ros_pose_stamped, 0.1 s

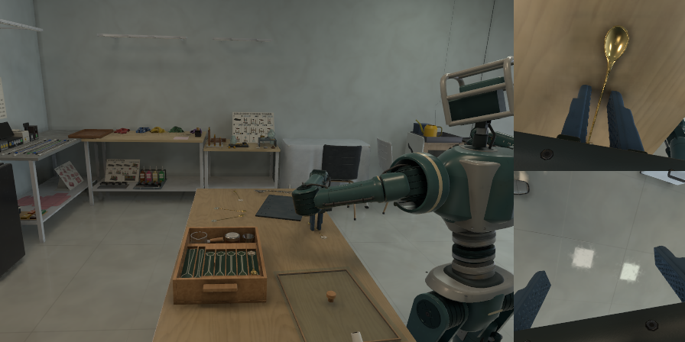R 373 -375 1156, 21 11 -97, 97 13 22, 110. L 454 289 982, 0 0 -100, -11 -99 0, 19. Base. Camera -738 1048 1577, 89 -37 -25, -38 -93 2
right_pose: {position: {x: 0.3727, y: -0.3749, z: 1.1559}, orientation: {x: 0.649, y: 0.751, z: 0.111, w: 0.043}}
right_gripper: {position: 0.1100}
left_pose: {position: {x: 0.4542, y: 0.2891, z: 0.9821}, orientation: {x: 0.998, y: -0.058, z: 0.002, w: 0.002}}
left_gripper: {position: 0.0189}
base: {forward: 0.0000, left: 0.0000, turn_left: 0.000}

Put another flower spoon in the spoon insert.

right_pose: {position: {x: 0.3728, y: -0.3748, z: 1.1559}, orientation: {x: 0.649, y: 0.751, z: 0.111, w: 0.043}}
left_pose: {position: {x: 0.4546, y: 0.2891, z: 0.9824}, orientation: {x: 0.998, y: -0.058, z: 0.003, w: 0.002}}
left_gripper: {position: 0.0000}
